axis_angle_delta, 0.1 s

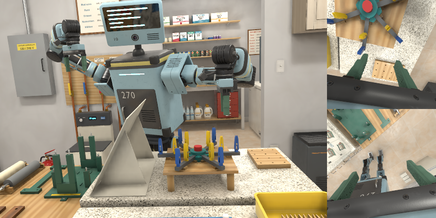R 326 -190 1317, 0 0 -100, 0 -100 0, 110. L 321 582 1133, 1 1 -100, -91 -42 -1, 60. Base. Camera 1293 885 1336, -85 -50 -18, -50 86 -6

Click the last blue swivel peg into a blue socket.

right position: 0.0 0.0 0.0
left position: -2.4 -2.6 2.2; rotation: -0.51 0.86 -0.03 0.5
base: 0.0 0.0 0.0
